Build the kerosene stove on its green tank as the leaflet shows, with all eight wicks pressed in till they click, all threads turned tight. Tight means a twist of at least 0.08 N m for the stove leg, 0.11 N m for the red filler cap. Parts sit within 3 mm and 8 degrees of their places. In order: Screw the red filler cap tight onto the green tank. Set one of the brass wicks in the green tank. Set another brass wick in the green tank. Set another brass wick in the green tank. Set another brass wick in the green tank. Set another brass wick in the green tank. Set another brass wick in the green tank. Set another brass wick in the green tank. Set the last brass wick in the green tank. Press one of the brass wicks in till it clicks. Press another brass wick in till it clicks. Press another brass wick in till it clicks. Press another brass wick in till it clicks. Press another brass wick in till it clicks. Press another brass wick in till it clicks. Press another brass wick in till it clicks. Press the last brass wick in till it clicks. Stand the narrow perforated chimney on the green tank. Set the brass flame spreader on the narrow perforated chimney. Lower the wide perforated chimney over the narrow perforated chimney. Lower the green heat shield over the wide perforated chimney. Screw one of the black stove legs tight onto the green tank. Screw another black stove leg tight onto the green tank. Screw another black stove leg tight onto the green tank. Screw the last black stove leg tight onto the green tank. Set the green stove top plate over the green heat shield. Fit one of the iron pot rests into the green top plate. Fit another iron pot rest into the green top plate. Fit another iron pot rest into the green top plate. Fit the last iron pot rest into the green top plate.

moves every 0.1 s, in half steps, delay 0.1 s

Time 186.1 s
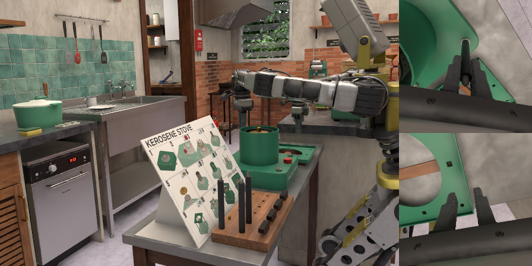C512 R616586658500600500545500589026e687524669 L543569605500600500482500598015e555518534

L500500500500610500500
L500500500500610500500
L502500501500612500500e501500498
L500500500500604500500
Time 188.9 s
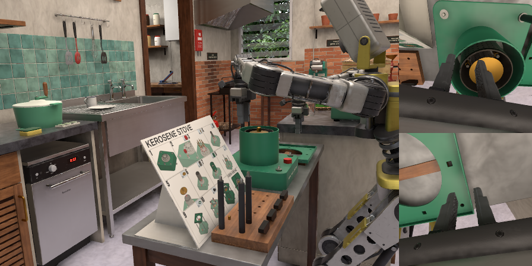C512 R616586658500600500545500589026e687524669 L539555567500600501560500580032e546512496

L494506417498462499500
L492506416500464500500
L492506416500464500500
L492506416499462497500
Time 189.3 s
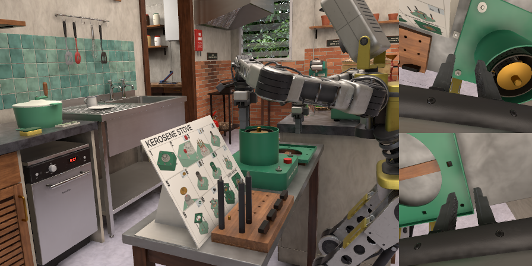C512 R616586658500600500545500589026e687524669 L537556546499600500531500595032e548514478

L492506416499462497500e528510427
L492506416500462500500e534508429
L492506416499462502500e537510432
L492506416498464499500
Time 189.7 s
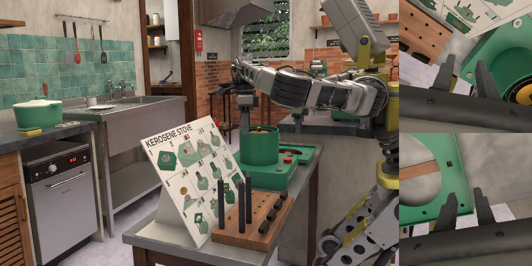C512 R616586658500600500545500589026e687524669 L535558527500600501502499600032e554517461

L492506416498464499500
L492508416500462500500
L492508416500462500500
L492506416498462499500
